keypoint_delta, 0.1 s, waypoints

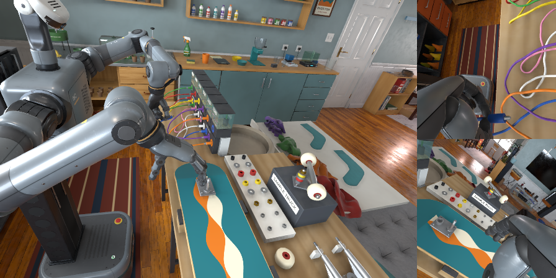R -34 395 406, 0 100 -1, 98 0 21, 96, tips 17 -13 122, 29 106 123, 6 107 125, -18 107 121. L -132 492 826, 48 82 -31, 67 -57 -47, 0, tips 16 -36 107, 24 -52 108, 6 -45 63, -14 -43 56. Base. Camera 1570, 7 56 82, 99 -12 0

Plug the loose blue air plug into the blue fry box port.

R499500499501500502501499502t500500500 L524486466517502547515502560t503489495i499510494m500500501r500500500 B500500500
